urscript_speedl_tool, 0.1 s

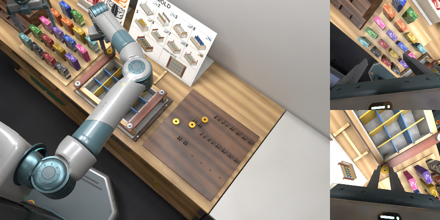R -252 1258 864, 0 100 0, -98 0 -19, 29. L -558 1156 924, 0 100 -1, 98 0 21, 128. Camera 1379, 0 91 41, 100 0 0

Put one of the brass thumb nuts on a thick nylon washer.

speedl(in_tool([0.005, -0.006, 0.000, 0.00, 0.00, 0.00]), a=5) # right
rq_move(167) # right
speedl(in_tool([0.000, 0.000, 0.000, 0.00, 0.00, 0.00]), a=5) # left
rq_move(0) # left
